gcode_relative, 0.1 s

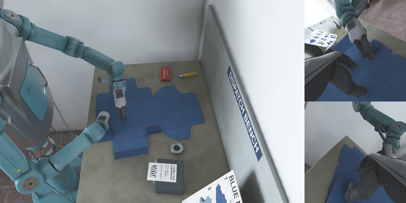R 374 -37 19, 8 25 -97, 29 92 26, 26, tips 17 18 106, 16 75 107, 6 43 74. L 452 14 39, 0 0 -100, -9 100 0, 64, tips 15 -8 125, 21 -87 125, 4 -87 125. Base. Camera 514 -794 1046, 8 64 -76, 99 -16 -3

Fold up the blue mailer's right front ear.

T1 G91 G1 X-0.1 Y-7.3 Z17.8
T2 G91 G1 X0.0 Y0.0 Z0.0 A0.0 B0.0 C0.0 S64.3
